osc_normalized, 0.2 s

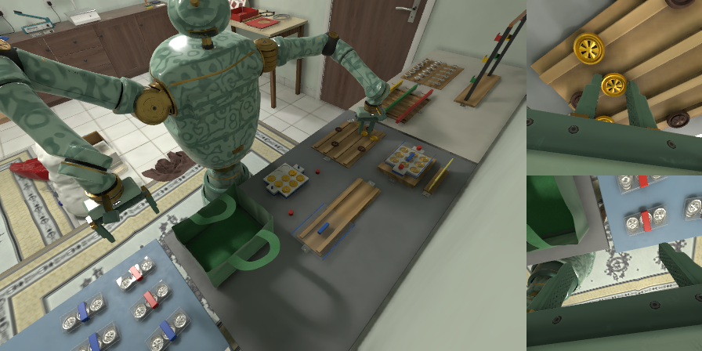R 310 -455 215, 0 0 -100, 0 -100 0, 110. L 430 532 22, 0 0 -100, -71 -71 1, 33. Base. Camera 811 -423 741, -53 44 -73, 68 73 -6

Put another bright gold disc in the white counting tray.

[0.000, 0.000, 0.000, 0.000, 0.000, 0.000, -1.00, -0.005, -0.021, 0.040, 0.000, 0.000, 0.000, 0.48, 0.000, 0.000, 0.000]
